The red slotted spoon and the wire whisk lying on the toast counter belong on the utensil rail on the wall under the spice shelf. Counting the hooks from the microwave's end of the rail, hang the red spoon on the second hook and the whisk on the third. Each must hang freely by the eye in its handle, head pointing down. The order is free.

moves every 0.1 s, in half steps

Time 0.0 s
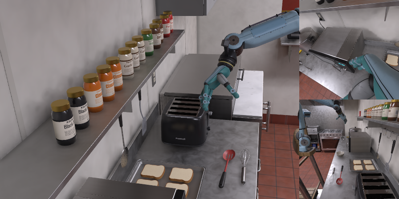C524 R553639546516563424406533508096t515488623i521606624m504606625r487607622l472604602e665580591

R502498499
R502494499
R504480499e501482497
R504462499e503464495
R504444499e502450493
R502436499e502446493
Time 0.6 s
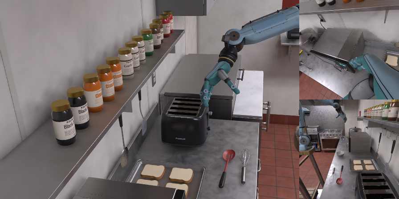C524 R553634546516563424406533508096t515488623i521606624m504606625r487607622l472604602e665576590

R500438500e502446493
R502442499e501446496
R502446499e501446496
R500452500e498446494
R498466501e494454495
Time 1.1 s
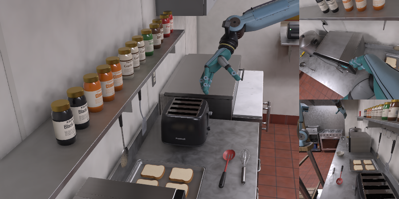C524 R553622546516563424406533508096t515488623i521606624m504606625r487607622l472604602e665564589

hold
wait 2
R502498499
hold
hold
R495514510504502501500t500503501i500497501m500497500r500497500l500498501
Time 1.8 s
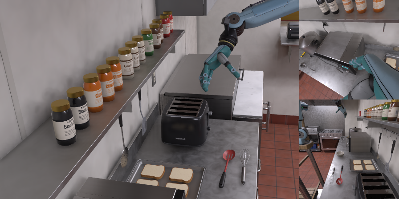C524 R553620546516563424406533508096t515488623i521606624m504606625r487607622l472604602e665561589

R486532523506504500500t500507501i500493501m500493500r500493500l500495503
R475556541512508498500t500510501i500491501m500490500r500490500l500493504
R469574554516510499500t500510500i500490500m500489500r500490500l500493503
R464588564518512498500t500510500i500490500m500489500r500490500l501493503
R463596568521514500500t500510500i500490500m500490500r500490500l501493503
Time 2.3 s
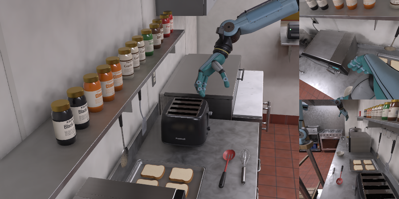C524 R547632555512569429407533516076t515501624i521592626m504592625r488593622l472595607e659561589

R466600572520514498500t500511500i500490500m500490500r500489500l500491502
R469598575523512499500t500511500i500490500m500489500r500489500l500490501
R474600577523512499500t500511500i500489500m500489500r500489500l500490500
R479600578523510499500t500510500i500489500m500489500r500489500l500491500
R483600579522510497500t500508500i500495500m500495500r500495500
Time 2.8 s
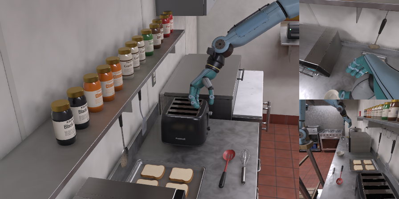C524 R540654571507580440409530529042t515518624i521575626m504575625r488576622l473579609e647563590

R487600579522508497500t500502500i500497500m500496500r500496500l500494500
R494600580522508497500t500498500m500499500
R499602582522506497500t500504499i500495499m500497499l500498500
R503600583523506499500t500501500i500499500m500499500
R509600581522504497500t500503500i500498500m500499500
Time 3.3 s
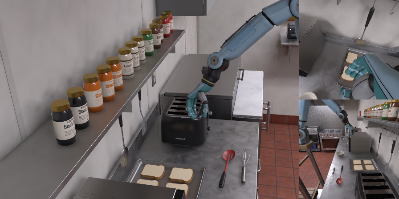C524 R538677590506588453412527538033t515522624i521570625m504571625r488572622l472574609e635566593

R515600581522504497500t500500501i500502500m500501500
R519600580522502497500i500501500
R525600578522500497500
R530600576522500497500
R536602575520498498500
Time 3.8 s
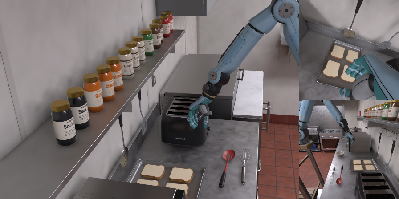C524 R542699608508594468413522543034t515522625i521571625m504572625r488572622l472574609e623571602

R540602573518498498500t500500499
R545602570518496498500
R551600563517494501500
R556600558517492501500
R563600553516492503500
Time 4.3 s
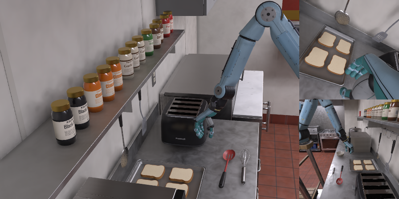C524 R552722623509598481411517543034t515522624i521571625m504572625r488572622l472574609e616582627

R568602543512492505500
R574602535511490509500
R583602522508488512500
R587600508506488519500
R583598491503492522500
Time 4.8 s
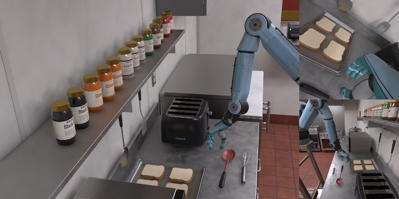C524 R567744631504599490407507537034t515522624i521571625m504572625r488572622l472574609e615602655

R569596478502494525500e510660625
R542596474500496519500e497660595
R521596479
R504582486
R499564490
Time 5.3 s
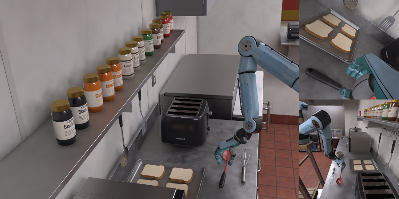C524 R576765627492599490406496534034t515522624i521571625m504572625r488572622l472574609e614633674

R498536494
hold
hold
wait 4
R501498496
hold
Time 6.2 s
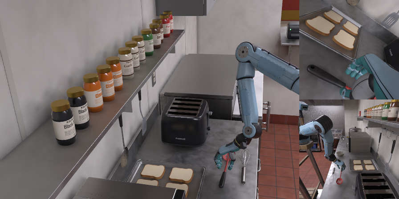C524 R575769627492599490406496534034t515522624i521571625m504572625r488572622l472574609e612639674

hold
hold
hold
R501502497
R501506497
R501510496
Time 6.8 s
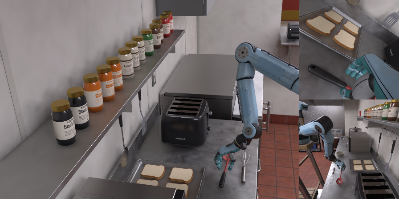C524 R575770626493599490406496534034t515522624i521571625m504572625r488572622l472574609e611639674

R501512496
R501514496
R501514496
R501512496
R499512496
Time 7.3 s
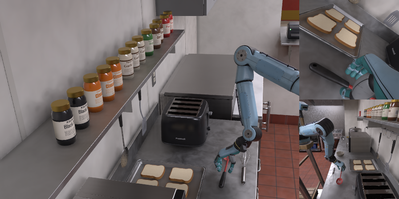C524 R575773626493599490406496534034t515522624i521571625m504572625r488572622l472574609e610643675

R499512496
R499512496
R501510496
R501508496
R501508496
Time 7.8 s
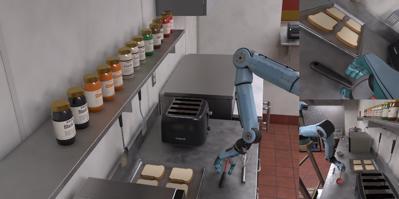C524 R575776625492599490406496534034t515522624i521571625m504572625r488572622l472574609e609646675

R499508498
R499508498
R501506497
R501506497
R501506497
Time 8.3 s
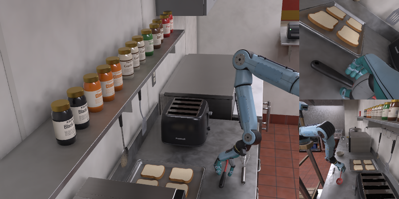C524 R575778625492599490406496534034t515522624i521571625m504572625r488572622l472574609e608648675

R501508497
R501508497
R499508498
R499506498
R501498497
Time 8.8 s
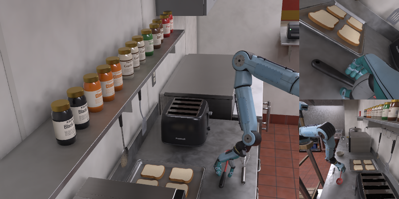C524 R575779625493599490406497534034t515522624i521571625m504572625r488572622l472574609e608649675

R502498499t500500501m500500501
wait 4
Rt500503500i500498500m500497500r500498500l500498500
R499500498t500506500i500495500m500494500r500495500l500495500
Ri500495500r500495500l500495500
Rt500506500i500495500m500494500r500495500l500495500
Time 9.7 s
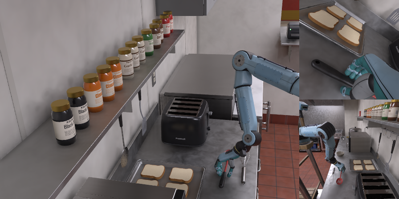C524 R575779625493599490406496534025t515527625i521567625m504567626r488567622l472570609e608649675

Rt500505500i500495500m500494500r500495500l500495500
Rt500505500i500495500m500495500r500495500l500495500
R502500499t500506500i500495500m500495500r500495500l500495500
Rt500505498i500498499m500499499r500494500l500494500
Rt501512496i500495498m500498498
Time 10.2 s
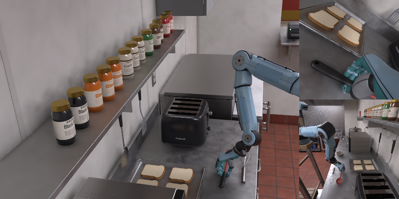C524 R575779625492599490406496534017t515530625i521563626m504562626r488560622l472562609e608649675

Rt501519493i500492497m500496498
Rt502519493i499490497m500495498
Rm500494498r500496499
Rt501517494
Rt500511497i500492498m500496499r500498499
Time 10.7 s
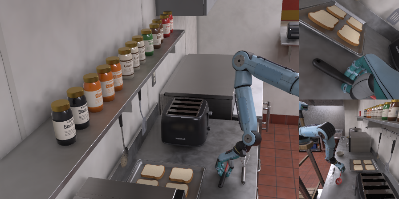C524 R575779625492599490406496534015t516533624i520563625m504562625r487556622l472559609e608649675

Rr500500499
hold
Rt500513496r500499500
hold
hold
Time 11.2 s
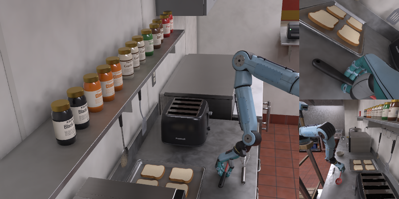C524 R575779625492599490406496534015t516532624i521563626m504562625r487557622l472559609e608649675

R502486499
R503468501
R503448503
R504436505
R496428508501500502500
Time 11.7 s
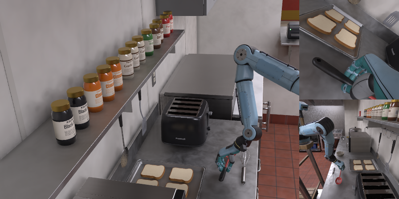C524 R575771626492599490406496534015t516532624i521563626m504562625r487557622l472559609e610641674

R488422510t500515495i500491497m500495498
R478412515502504506500t500517495i500490497e529406480
R466398519502506508500t500518494e535394472
R457386522503508510500m501495498
R453380523503508510500r501498499
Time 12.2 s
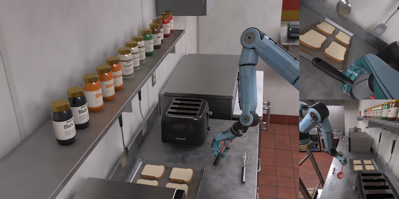C524 R569750630487599492408491537015t515532624i521562625m504562625r487557622l472559609e616620669

R452378526503508510500
R450378526504508511500
R446378528504508511500
R446380528506508511500e550402432
R444382528506510511500
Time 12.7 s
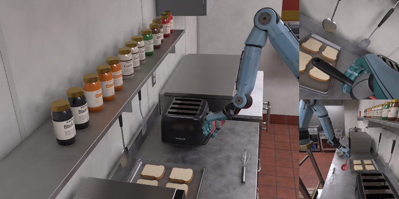C524 R557724636479598495411483543015t515532624i521562625m504562625r488557622l472559609e626595655

R442384529506510513500
R438384530504510513500
R436386531504510513500
R433388534504512513500
R429392535505512515500
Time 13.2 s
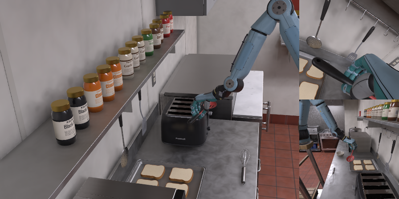C524 R543700644470595500417474549015t515532624i521562625m504562625r488557622l472559609e634580640

R425398536507512517500
R420404540507514517500
R415410544507514517500e490492476
R409416545506516519500
R406424547507516521500
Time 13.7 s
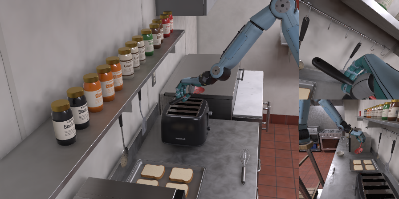C524 R524681653459591508426461556015t515532624i521562625m504562625r488557622l472559609e633576632

R400434548509516520500
R401446546507514517500
R406460540506510513500
R412470534
R417478528
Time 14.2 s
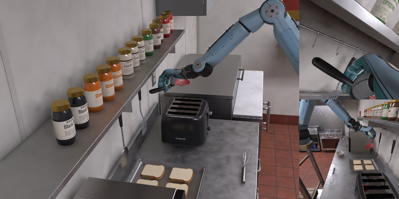C524 R503671663451586515435453560015t515532624i521562625m504562625r488557622l472559609e623581632

R418482526501502502500
R417484524e447536506
R425486522
R438486517
R459488511
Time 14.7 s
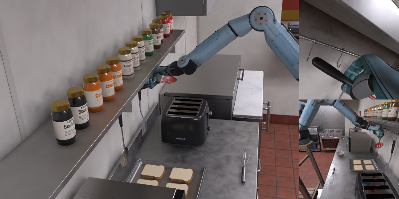C524 R486668668451586515436452560015t515532624i521562625m504562625r488557622l472559609e613588633

hold
R494496500
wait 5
R504496499
hold
R504496499
hold
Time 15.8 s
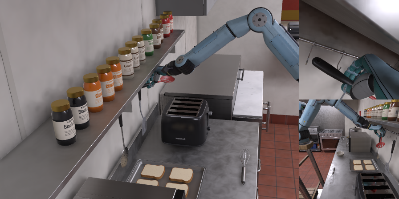C524 R485668668450585515436452560015t515532624i521562625m504562625r488557622l472559609e611589633

hold
R491500492503500501500
R481502485503502503500t501517494i499489496r500497499
R471504480503504503500
R470504478
R476504483502504499500
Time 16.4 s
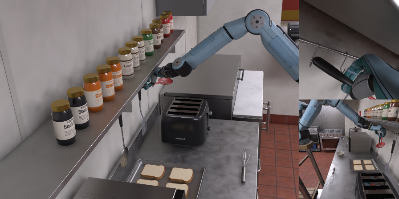C524 R480669666449585517438450560015t516532624i521562625m504561625r488556621l472559609e607591631

R483506486501502497500i499490497m500495498r500499499
R492506494500502494500
R497510497499500492500
R499512496498500494500
R501514496497504499500
